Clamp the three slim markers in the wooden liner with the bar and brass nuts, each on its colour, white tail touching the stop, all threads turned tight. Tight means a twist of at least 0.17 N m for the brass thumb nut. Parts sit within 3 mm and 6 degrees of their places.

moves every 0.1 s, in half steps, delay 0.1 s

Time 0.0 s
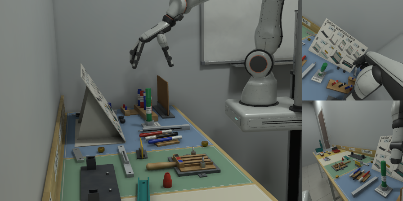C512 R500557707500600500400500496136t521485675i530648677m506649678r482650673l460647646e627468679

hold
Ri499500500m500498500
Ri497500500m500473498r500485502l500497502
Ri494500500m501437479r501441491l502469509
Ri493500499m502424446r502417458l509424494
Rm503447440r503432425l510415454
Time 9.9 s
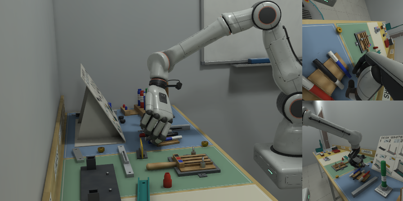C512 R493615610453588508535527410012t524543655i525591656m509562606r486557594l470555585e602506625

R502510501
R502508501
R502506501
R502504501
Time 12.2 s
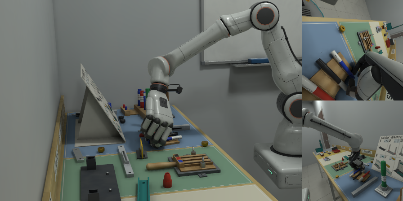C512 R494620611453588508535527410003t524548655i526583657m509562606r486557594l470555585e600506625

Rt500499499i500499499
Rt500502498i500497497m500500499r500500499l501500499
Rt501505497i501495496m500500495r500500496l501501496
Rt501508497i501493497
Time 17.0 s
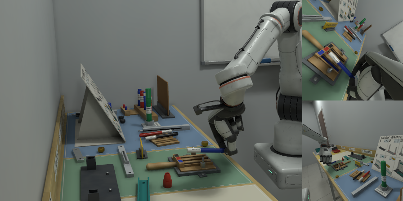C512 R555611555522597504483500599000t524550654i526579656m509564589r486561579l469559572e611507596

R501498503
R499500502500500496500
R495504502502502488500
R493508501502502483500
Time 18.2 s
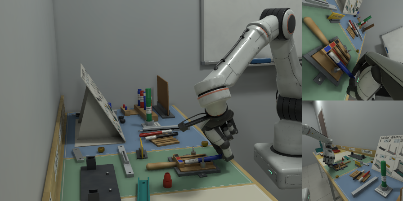C512 R554615555541591506486500599000t524550654i526579656m509564589r486561579l469559572e602512589

R499508502
R499504502
R497500501
R496498500
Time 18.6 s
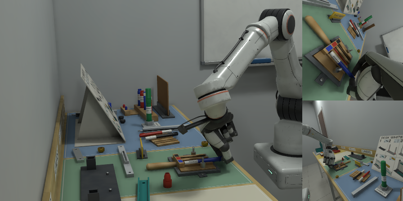C512 R554617555541591506486500599000t524550654i526579656m509564589r486561579l469559572e601513589

R496498500
hold
hold
R501498503
R499498502500498500500
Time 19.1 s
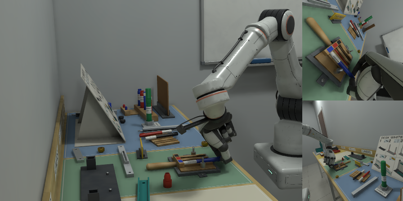C512 R553617555541591506486500599000t524550654i526579656m509564589r486561579l469559572e601513589

R497500501499496502500
R497500501499494502500
R496498503499494502500
R496498503499496502500
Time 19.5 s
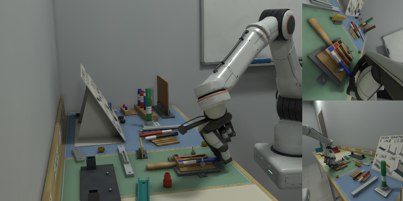C512 R552617555540591507482501598000t524550654i526579657m509564589r486561579l469559572e601513589

R501498503500500500500
R502498501500502500500
hold
hold
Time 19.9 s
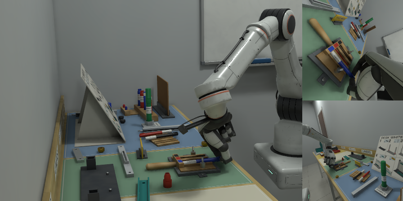C512 R552617555540592506482501598000t524550654i526579657m509564589r486561579l469559572e601513589

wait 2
Ri501494497
R499498502500502500500t500503499i500497499
Rt500499500i500501500
hold
Rt500498500i500501500
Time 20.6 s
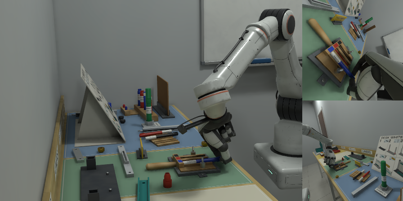C512 R552617555540592506483501599003t524549655i526581657m509564589r486561579l469559572e601513589

Rt501498500i500502500
Rt500496499i499504499
Rt500493500i499509499m500498507r500498506l501498505
Rt500496500m500497510r500498505l500498505
Rm500498511r500497509l501497508
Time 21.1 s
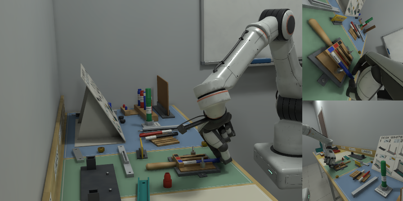C512 R552617555540592506483501599009t524544654i525586656m509563591r486561581l469558573e601513589

Rm499500509r500500505
Rr500501505l500500504
Rr500500503l501500503
R502490501m500500502
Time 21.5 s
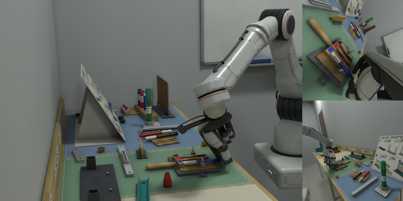C512 R552617555540592506483501599013t524542654i525591656m509561603r486559589l469556581e601513589

R502478501r500499502l501500502
R500456509r500499502
R497438519501498503500m500501501l500500501
R485440546503496506500r500499501
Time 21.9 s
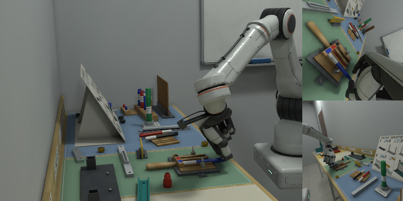C512 R552612555540592506483501599013t524542654i525591656m509561605r486558592l470556584e603512590

R473458578507494513500
R464478603509492518500
R460490617510490519500
R458498620510490519500
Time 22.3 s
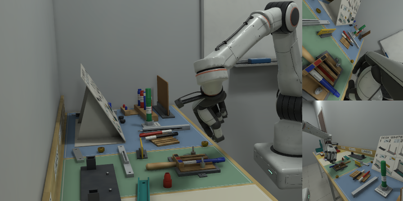C512 R545602574529595512478495597013t524542654i525591656m509562606r486557593l470555584e611505603

R458500620510490521500
R457500622510488523500
R457500622510488523500
R459500618509488522500
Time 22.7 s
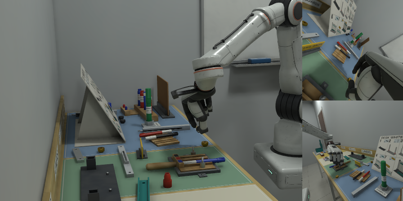C512 R536603597516597518472487595013t524542654i525591656m509562606r486557593l470555584e617502611

R458500620510488523500
R462504613509488522500
R464512603508488520500
R475526575508492515500
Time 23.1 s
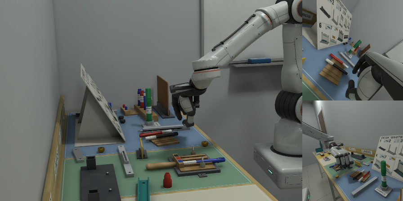C512 R524603625497597523466478591013t524542654i525591656m509562606r486557593l470555584e627500620

R485540546505494512500
R493542521
R499530506
R501516503
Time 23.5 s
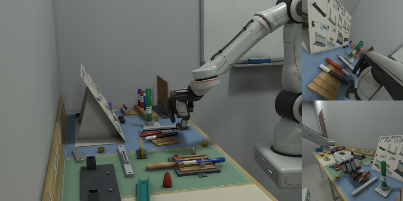C512 R521610634491597524464474590013t524542654i525591656m509562606r486557593l470555584e625501620

R502506501502500501500
hold
hold
hold
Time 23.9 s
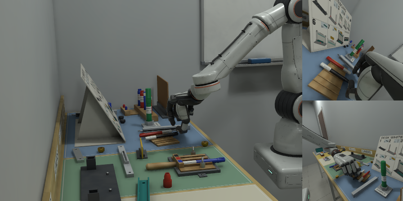C512 R521612634490596526464473589013t524542654i525591656m509562606r486557593l470555584e624501619

R500502500
R500506500
R501508498
R501510498
R499510497
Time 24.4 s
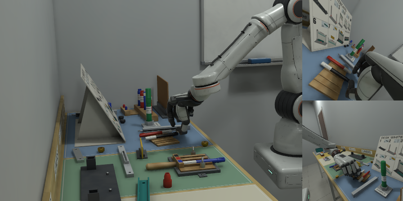C512 R521614634490596526464473589013t524542654i525591656m509562606r486557593l470555584e623501619

R499508497
R501508498
R503510499
R503510499
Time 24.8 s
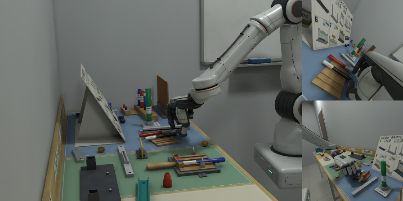C512 R521616633490596526464473589013t524542654i525591656m509562606r486557593l470555584e621501618

R500508500
R500508500
R502508501
R502508501
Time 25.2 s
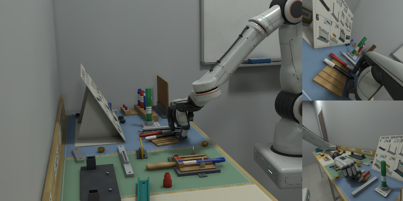C512 R521618633490596526464473589013t524542654i525591656m509562606r486557593l470555584e620501618

R499506502
R499506502
R502504501
R502504501
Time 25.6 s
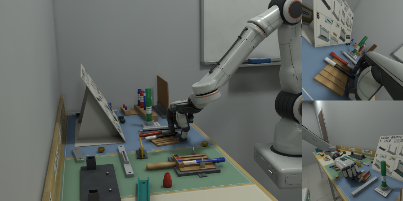C512 R520620633490596525464473589013t524542654i525591656m509562606r486557593l470555584e618501617

R502504501
R502498501t500500501
hold
hold
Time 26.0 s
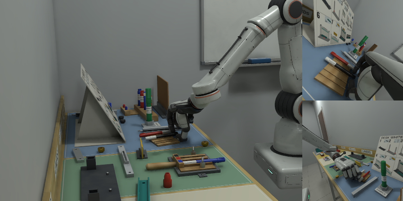C512 R521620633490596525464473589012t524543654i525591656m509562606r486557593l470555584e619501617

hold
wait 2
R501500503t500502500i500498500
R500500504t500505500i500495500
hold
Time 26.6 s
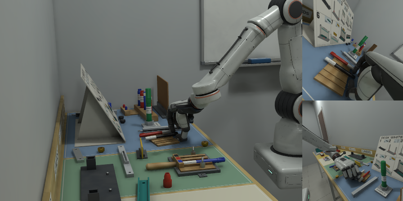C512 R521620633490596525464473589011t524544655i525590657m509562606r486557593l470555584e619501617

Ri500495500
Rt500502500i501495500
Rt500502500i501495500
Rt500503500i501495500
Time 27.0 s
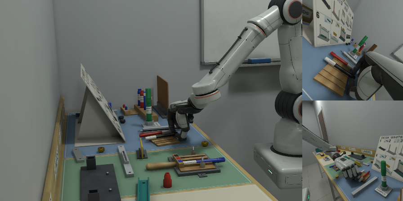C512 R521620633490596525464473589004t524548655i526584657m509562606r486557593l470555584e618501617

Rt500504500i500495500
Rt500504500i500499500
Rt500501498i500497498m500500499
Rt501503497i501494497m500500496r500501496l500501497
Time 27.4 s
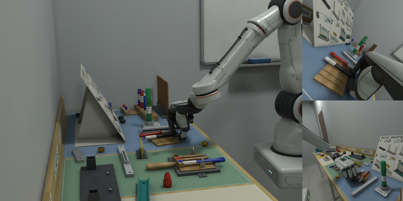C512 R521620633490596525464473589000t524551656i526582658m509562606r486557593l470555584e618501617

R502496501t501506496i501492495m500499495r500500496l501501496
R502488501i501494496m500500495r500500496
R502474501t501508497i501493497m500500495r500500496l501501496
R501452498499502502500m500500496r500500496
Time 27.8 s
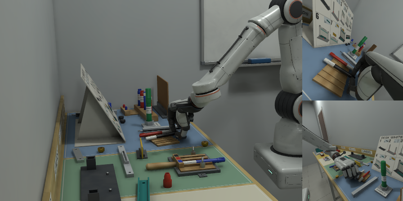C512 R521618633490596526464473589000t524551654i526580656m509562600r486557589l470556580e619501618

R504434493497502501500m500500496r500501496l500501497
R513424475494502499500t501507497m500500496r499501496l500501497
R524430454488504496500m500500496r499501496l500501497
R536454426480508494500m500500496r499501496l500501497
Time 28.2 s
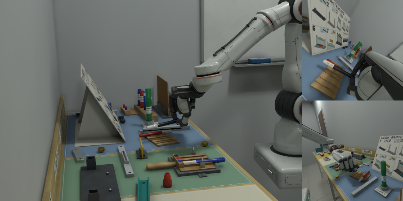C512 R523604629490597522466476591000t524551654i526580657m509562594r486558584l470558576e628500621

R547482405475510496500
R551498398473510495500m500501497r500502498l500501498
R551500393471508494500
R552500392469510495500m500502498r500502499
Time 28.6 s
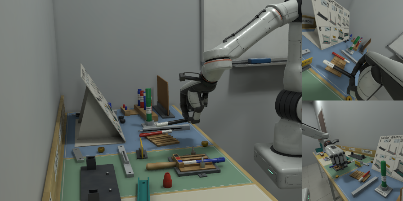C512 R533600608493600506472492596000t524551654i526580657m509562590r486560580l469559573e633500623

R554502393469510495500
R551502393469510495500
R549504397470510498500
R545514409472510497500
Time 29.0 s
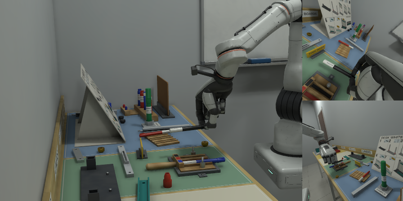C512 R544600583494599486480513597000t524551654i526580657m509564589r486561580l469560573e635500624

R539526421477508497500
R524540449483506498500
R512548477489502499500
R505540494
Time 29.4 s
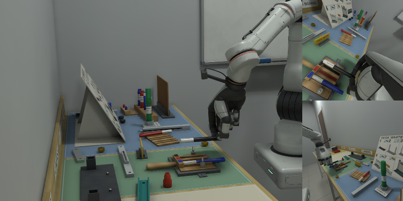C512 R551607568493596473485525596000t524551654i526580657m509564589r486561580l469560573e633500623

R502524501
R501510503
hold
R499500502
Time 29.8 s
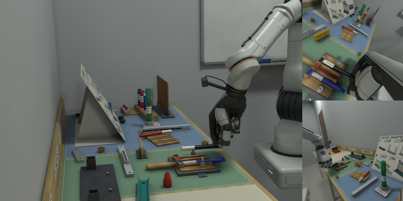C512 R552611567494596472485527595000t524551654i526580657m509564589r486561580l469560573e632500622

hold
hold
hold
R499500502499502497500
R499504502501502494500
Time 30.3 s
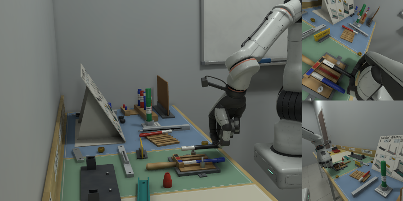C512 R551612567494596472485527595000t524551654i526580657m509564589r486561580l469560573e632500622

R496508503502502492500
R495510502500502491500
R497510501500502491500
R497508501502502492500
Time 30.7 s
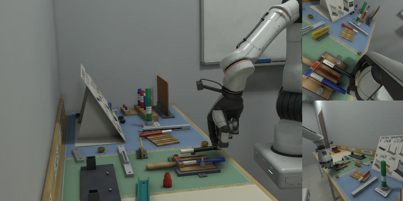C512 R551613567499596472488527595000t524551654i526580657m509564589r486561580l469560573e629500619

R497508501
R499508502
R501510503
R501510503
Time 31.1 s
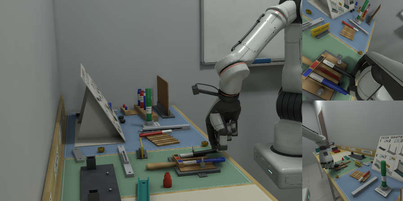C512 R551616567502596473490527596000t524551654i526580657m509564589r486561580l469560573e626501617

R501510503
R499506502
R497504501
R496502500
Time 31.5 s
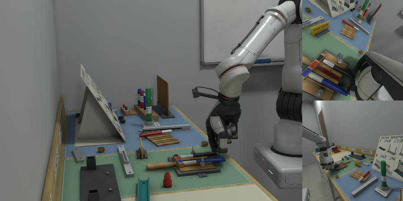C512 R551618567502596473490527596000t524551654i526580657m509564589r486561580l469560573e626501616

R496500500
R495498502
hold
R499498502
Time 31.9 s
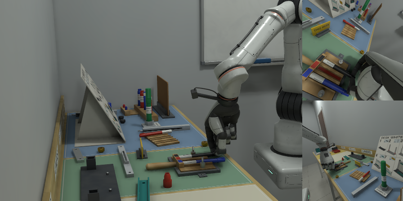C512 R549618567502596473490527596000t524551654i526580657m509564589r486561580l469560573e625501616

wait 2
Rt501503499i501496498
Rt501500500i500499500
Rt500499500i500501500
Rt500499500i500502500
Rt500498499i500502499
Rt500497499i500503499
Rt500493500i499509500m500498506r500499502l501497503
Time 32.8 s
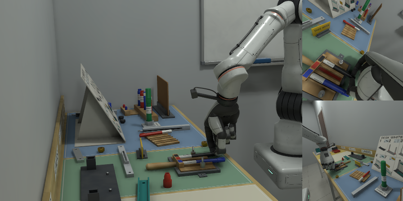C512 R549618567502596473490527596003t524549654i526582657m509564589r486561580l469560573e625501616

Rt500495500i499508500m500497510r500497509l500498504
Rm500498512r500499507l501497508
Rt501499500m500500509r500499504l501499505
Rm500501506r500500503
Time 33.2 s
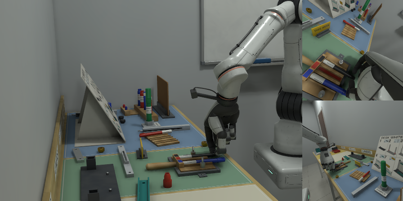C512 R549618567502596473490527596012t524543654i525591656m509561600r486559587l469556579e625501616

Rt500500501l500500502
R502492501m500500502r500500503l500500502
R502482501r500500503l500500502
R497464505500496500500r500500503l501500502
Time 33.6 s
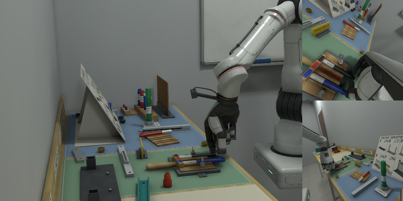C512 R549618567502596473490527596013t524542655i525591656m509562605r486558590l469556582e625501616

R493444510501488498500r500499502l501500502
R484440519501474498500r500499502
R471454530501456498500l500499501
R465472538501446498500
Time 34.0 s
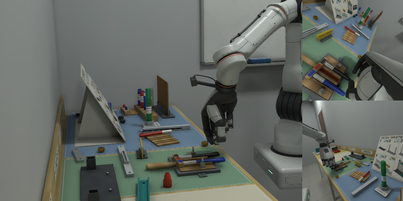C512 R548607569505596474480527594013t524542655i525591656m509561605r486557593l470556584e629500619

R462484539501442498500
R462492539501442498500
R462498539503442499500
R462498539502442501500
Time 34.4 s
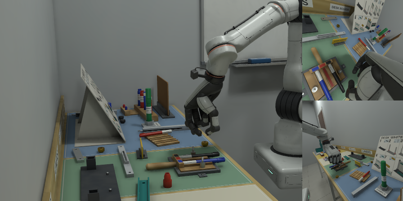C512 R539603578520596480439528574013t524542655i525591656m509561605r486557594l469555585e633500623

R462498539502442501500
R463498537504444502500
R463500537504444502500
R463500537502442501500
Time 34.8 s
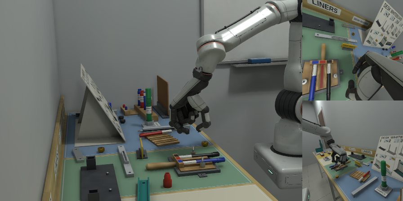C512 R532603586527596491415528545013t524542655i525591656m509561605r486557594l469555585e634500623

R463500537502442501500
R463500537501442503500
R463500537501442503500
R464500535503444504500
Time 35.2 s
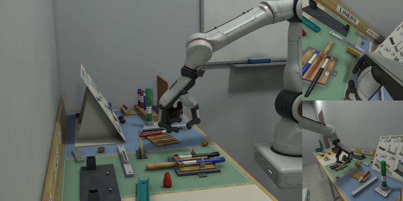C512 R523603594529596505404528504013t524542655i525591656m509561605r486557594l469555585e632500622

R464498535503444504500
R464500535501442503500
R463500537501442503500
R465500536502442501500
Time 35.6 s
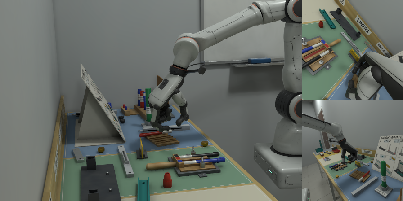C512 R515603603522596519412528462013t524542655i525591656m509561605r486557594l469555585e626500622

R468498535502442501500
R465498536501442503500
R465500536501444503500
R467500537501444503500
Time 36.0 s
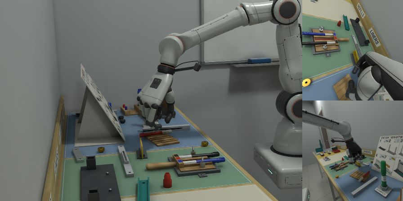C512 R506603611510596527437528428013t524542655i525591656m509561605r486557594l469555585e616502622

R467500537503442504500
R467498537503440504500
R467500537502442501500
R467502537502442501500
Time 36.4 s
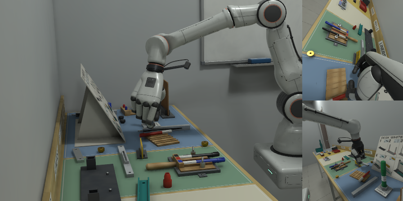C512 R498603619495595530474527407013t524542655i525591656m509561605r486557594l469555585e605505625

R467504537501442503500
R468506535501444503500
R472512533499450502500
R477522526502460501500
